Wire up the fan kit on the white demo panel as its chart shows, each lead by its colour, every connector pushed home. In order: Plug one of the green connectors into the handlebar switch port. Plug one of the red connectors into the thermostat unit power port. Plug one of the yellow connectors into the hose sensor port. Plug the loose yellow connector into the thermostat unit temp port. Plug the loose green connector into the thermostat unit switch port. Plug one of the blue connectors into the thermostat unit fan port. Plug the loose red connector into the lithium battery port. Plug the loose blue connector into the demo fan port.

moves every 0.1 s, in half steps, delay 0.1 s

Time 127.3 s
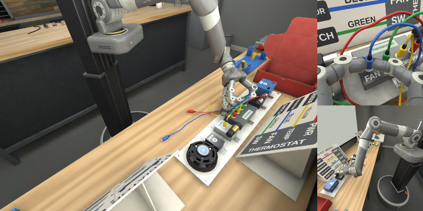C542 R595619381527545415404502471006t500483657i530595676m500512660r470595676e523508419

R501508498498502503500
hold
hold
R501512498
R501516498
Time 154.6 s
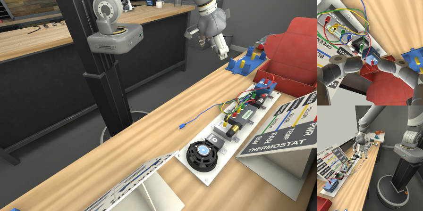C542 R555572397535593506490498599023t500476658i530625657m500522660r470623658e485446454

R442556457498490538500
R444558457496488537500
R447558456496486537500
R450560455494486536500
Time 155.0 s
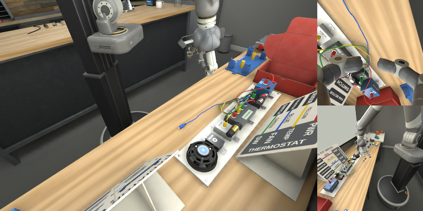C542 R541585388507600506482495598023t500476658i530625657m500522660r470623658e500457452

R455560454494484534500
R460560454492482533500
R463562454491480530500
R467564454491478530500
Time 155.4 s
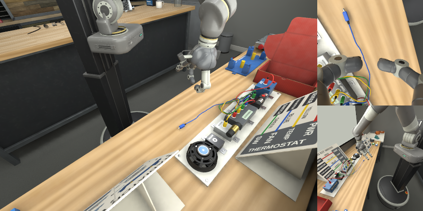C542 R530598378481598501470493595023t500476658i530625657m500522660r470623658e514472449

R470566453489476529500
R473568456487474525500
R478568459486474522500
R483566462489478519500
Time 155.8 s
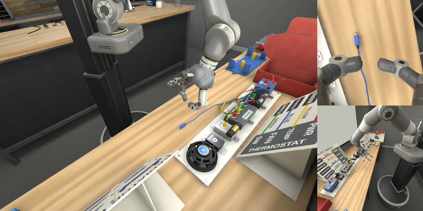C542 R523613367462592489454492589023t500476658i530625657m500522660r470623658e525490448

R488560469492482514500
R494550480493486507500
R496536491493492503500
R499518497
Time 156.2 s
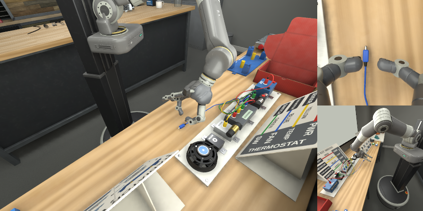C542 R520625361455587479445491583023t500476658i530625657m500522660r470623658e530503449

hold
R500500500500500500500
hold
hold
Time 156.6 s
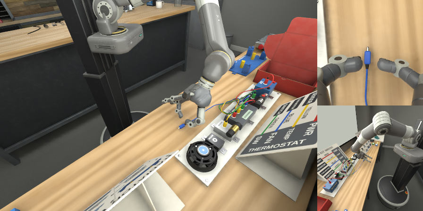C542 R520626361455586478444492583023t500476658i530625657m500522660r470623658e530503449

R500510500
R500522500
R500528500
R500526500
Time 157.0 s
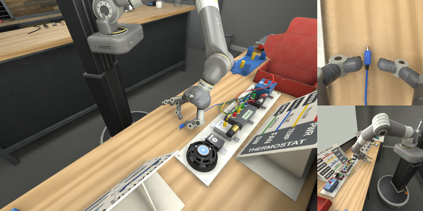C542 R520630361455586478445492583023t500476658i530625657m500522660r470623658e531506448

R499524502e502512492
R500522500
R500518500
R500514500
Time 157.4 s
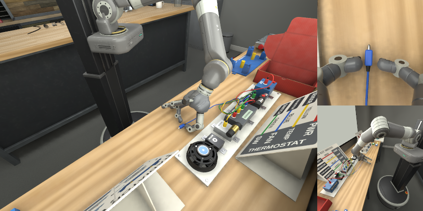C542 R520635361455586478444492583023t500476658i530625657m500522660r470623658e531509447

hold
hold
Rt500503500m500496500
Rt500504501
Rm500495501
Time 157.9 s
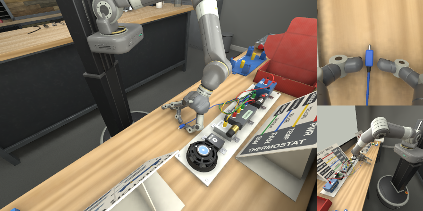C542 R520636361455587478444492583020t500477657i530625657m500520660r470624658e531509446

Rt500503501m500495501
Rt500503500m500495500
Rm500494500
Rt500503500m500494499
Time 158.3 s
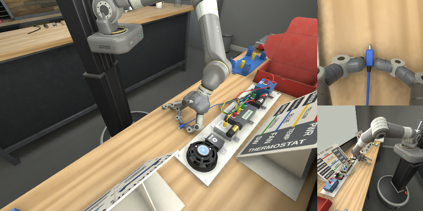C542 R521636361455587478444492583011t500481657i530625657m500515661r470624658e531509446

Rt500500499i500499501m500497498r500500499
Rt500503498i500494505m500492495r500497502
Rt500507496i500493506m500487491r500494505
Ri500493506r500491507
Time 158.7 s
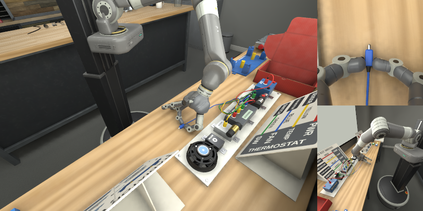C542 R520636361455587478444492583008t500481657i530622659m500513660r470622659e531509446

Rt500509496i500492506m500487493r500490508
Rt500508497i500492506r500489508
Ri500492506r500490508
Ri500492505r500490507
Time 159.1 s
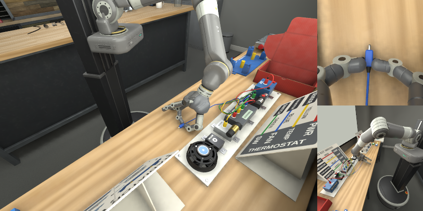C542 R520636362454587480445490583007t500482657i530613667m500512659r470618663e531509445

R499502497i500492505
R499488497
R502470497496500495500i500494503
R506446494497502489500
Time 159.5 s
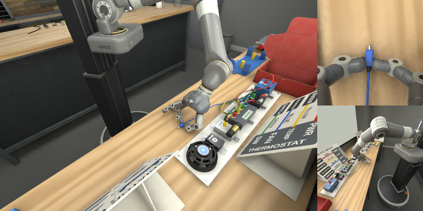C542 R520633361454587480445490583007t500482657i530604672m500512659r470608670e530506446

R508426491502504482500t500506497i500495502m500489494r500502499
R510422487508506475500t500504498i500495503m500493497
R511426481512508470500t500503499i500495502m500494498e446402451
R515436479513508468500t500504498i500495502m500492496
